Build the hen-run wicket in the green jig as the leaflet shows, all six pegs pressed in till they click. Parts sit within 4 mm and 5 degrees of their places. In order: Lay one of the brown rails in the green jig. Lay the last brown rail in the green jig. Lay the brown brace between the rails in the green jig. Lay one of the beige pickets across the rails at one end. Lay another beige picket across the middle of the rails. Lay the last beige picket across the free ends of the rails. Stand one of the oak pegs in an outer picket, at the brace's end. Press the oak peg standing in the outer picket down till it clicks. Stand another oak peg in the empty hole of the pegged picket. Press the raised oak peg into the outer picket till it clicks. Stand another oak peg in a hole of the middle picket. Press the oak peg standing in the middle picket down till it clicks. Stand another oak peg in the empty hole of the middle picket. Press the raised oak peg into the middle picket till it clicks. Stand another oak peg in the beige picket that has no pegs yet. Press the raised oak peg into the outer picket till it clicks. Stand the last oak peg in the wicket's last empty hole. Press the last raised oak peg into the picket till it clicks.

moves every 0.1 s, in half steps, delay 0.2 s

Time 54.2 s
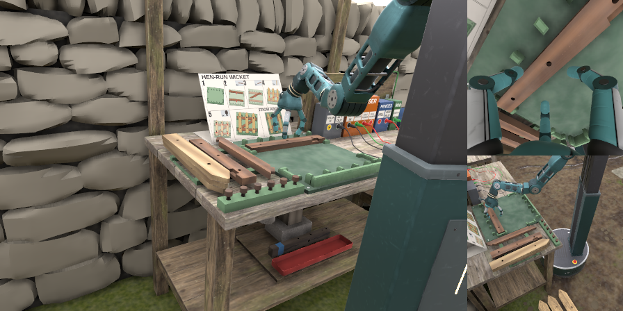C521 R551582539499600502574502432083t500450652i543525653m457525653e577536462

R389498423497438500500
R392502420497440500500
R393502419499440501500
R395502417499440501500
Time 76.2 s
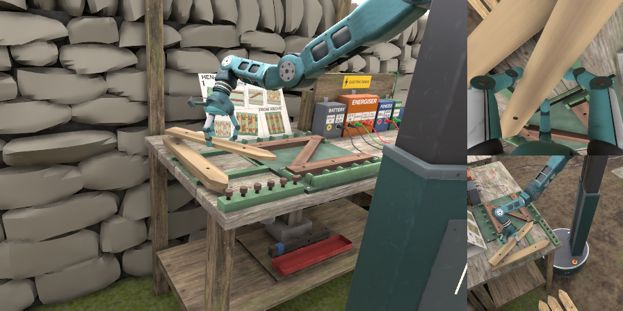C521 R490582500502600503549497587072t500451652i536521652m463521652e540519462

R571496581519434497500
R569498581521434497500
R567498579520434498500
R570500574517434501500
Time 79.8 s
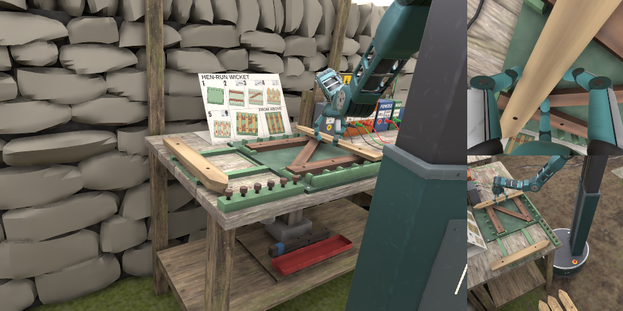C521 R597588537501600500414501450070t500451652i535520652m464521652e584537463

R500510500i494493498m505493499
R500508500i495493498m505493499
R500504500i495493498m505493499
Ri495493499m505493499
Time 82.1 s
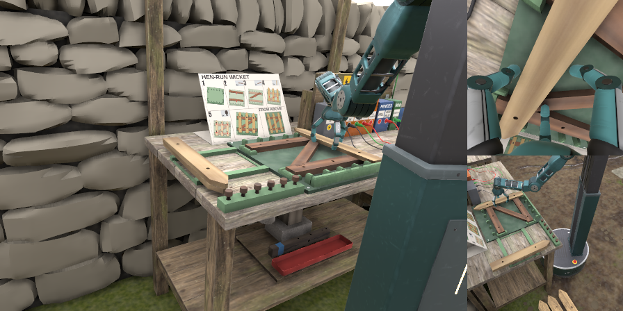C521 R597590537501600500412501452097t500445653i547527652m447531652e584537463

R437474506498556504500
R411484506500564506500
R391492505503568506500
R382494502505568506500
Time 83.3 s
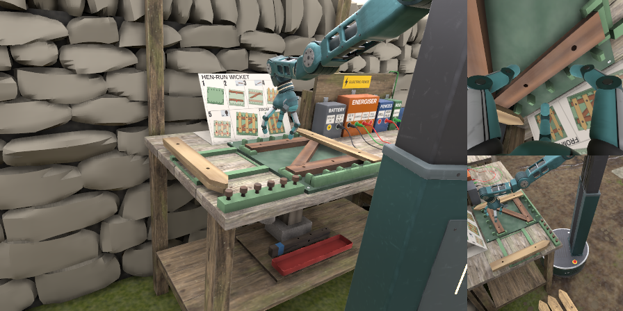C521 R542582538489598516428481566095t500444653i548528652m451528652e559511480

R406500453495566510500
R413504441490568507500
R418504428483566505500
R421506420481566503500
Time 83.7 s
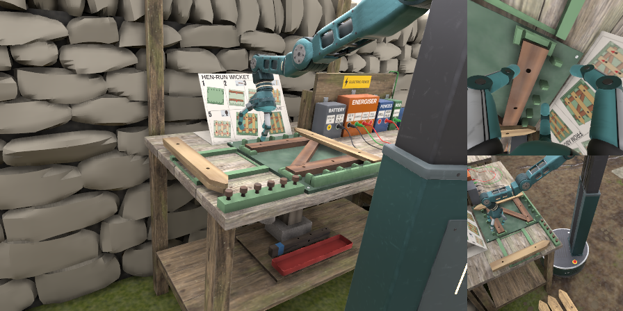C521 R521581532490597523467475591095t500444653i548528652m451528652e551509477

R422506417480566502500
R419506417482566501500
R416506417484568501500
R413508417489568502500
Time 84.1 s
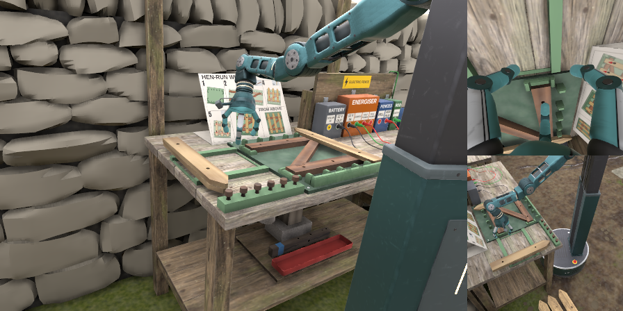C521 R504582516497599514513486598095t500444653i548528652m451528652e545513471

R415508416490568504500
R416506417490568504500
R428508425491560502500
R441508435494550503500
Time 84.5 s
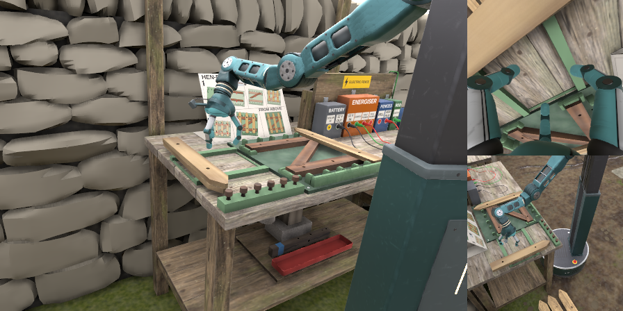C521 R487584499501600505557495582095t500444653i548528652m451528652e540520461

R458508451497538503500
R470504468500526503500
R485502484500514503500
hold
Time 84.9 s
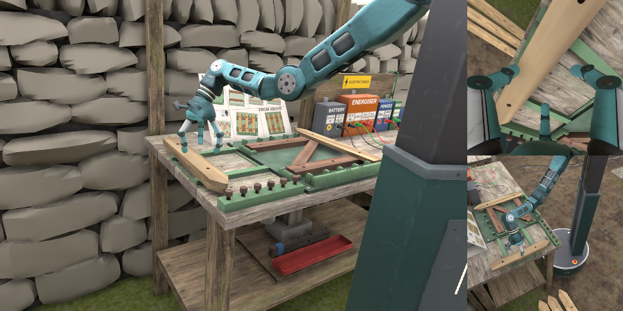C521 R474585485501600500583499556095t500444653i548528652m451528652e538527452

hold
hold
hold
R500506500
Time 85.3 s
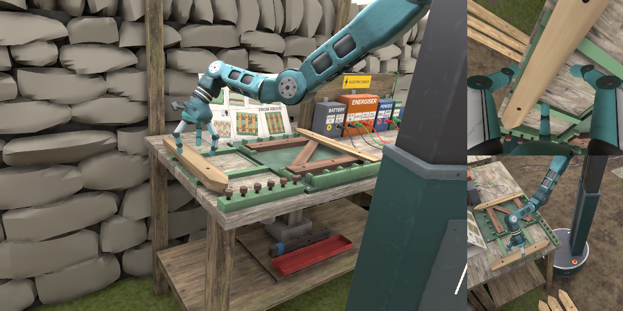C521 R472585483499600500586500551095t500444653i548528652m451528652e538528450

R500514503499498499500
R500524503
R500528503t500502500i497498500m503498500
R501526499t500508500i492496500m508496500
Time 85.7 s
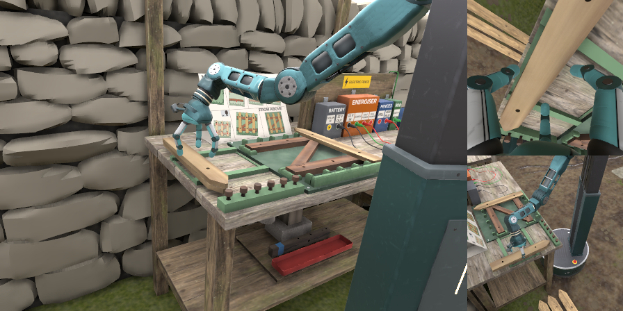C521 R472587483500600500586500551095t500444653i548528652m451528652e538528450

R500516500t500512500i489494500m511494500
R500508500t500511500i491495500m509495500
Rt500501500i498499500m502499500
Rt500503499i495497499m504498499
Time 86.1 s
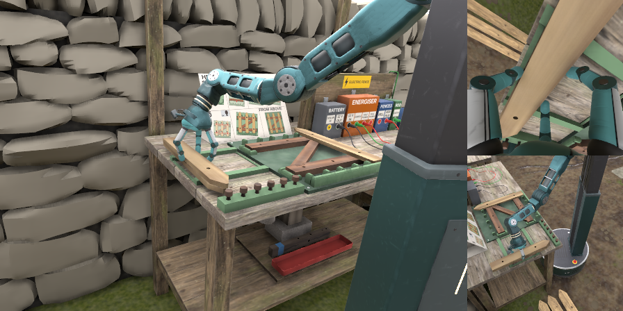C521 R472592483500600500586500551078t500452653i540523652m459523652e537527451

Rt500506498i491495498m508496498
Rt500507499i492495499m507496499
Rt500512499i490494499m509494499
R500498500t500513499m508495499
R501484501i492494499m507495499
R507468505500494500500t500512498i493494498m506495499
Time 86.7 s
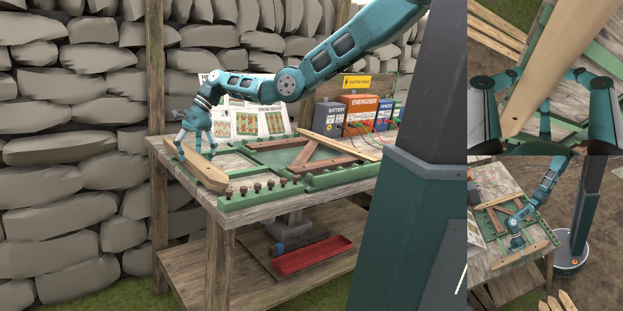C521 R472592483500600500586500551072t500451652i537521652m464521652e537527451

R520458519500478500500i494494498m505495499
R538458536501460499500i494494498m505495499
R554460553503446497500i495494499m505495499
R564468564504438499500i495494499m505494499
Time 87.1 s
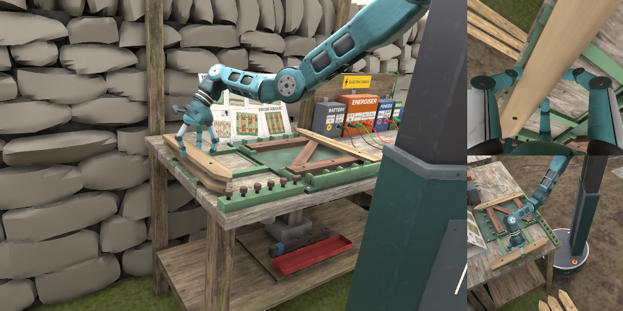C521 R473588484500600500584500554071t500451653i536521652m464521652e538527452

R566478567506436497500i495493499m504494499
R564488567509436498500i495493498m504494498
R558494563511436498500i495492498m504493498
R554496562514436498500i496492498m504493499
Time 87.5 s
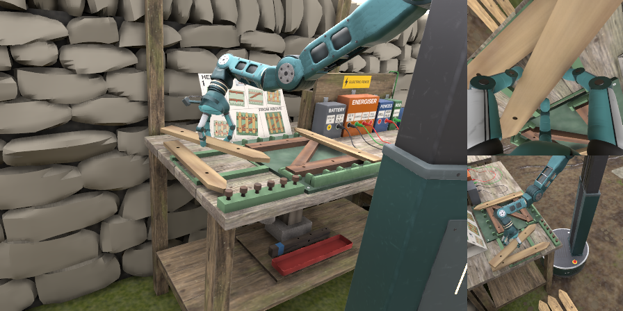C521 R484581495500600503557498582071t500451653i536521652m464521652e539520461

R548498562517436498500i496492498m503493499
R544502560519438497500i497492498m503493499
R541504560519438497500i497492499m503493499
R541502560518438499500i497492499m503493499
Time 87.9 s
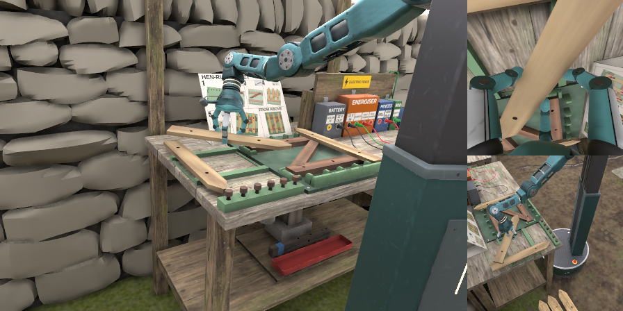C521 R497580510498599513510487599071t500451653i535520652m464521652e540512469

R544500554514436501500i497492499m502493499
R547500549511436501500i497492499m502492499
R552500542506438500500i497492499m502492499
R556500535500438497500i497492499m502492499
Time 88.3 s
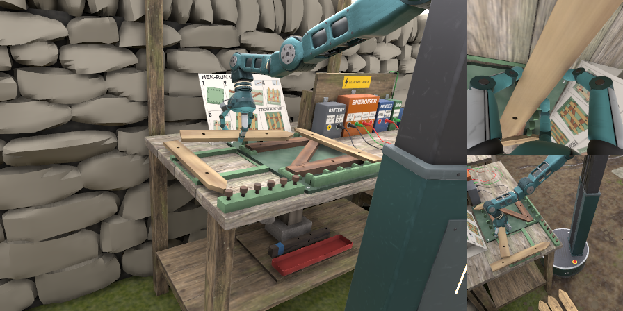C521 R506581522491597523467476591071t500451653i536521652m464521652e543509472

R563500524495436494500i497492499m502492499
R566498518493436490500i497492499m502492499
R570500512493438487500i497492499m502492499
R573500506494438484500i497492499m502492499
